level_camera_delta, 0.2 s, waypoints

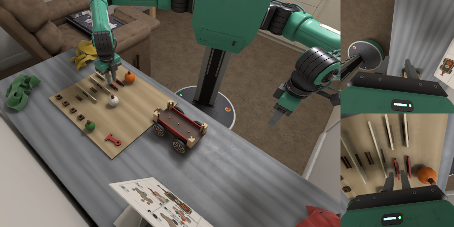R -242 667 735, 0 100 -1, 65 0 76, 20. L 376 494 401, -2 100 0, -66 -1 -75, 46. Camera 724, 5 78 63, 100 -6 0

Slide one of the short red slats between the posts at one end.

R500524500500500500500 L500500500500500500500
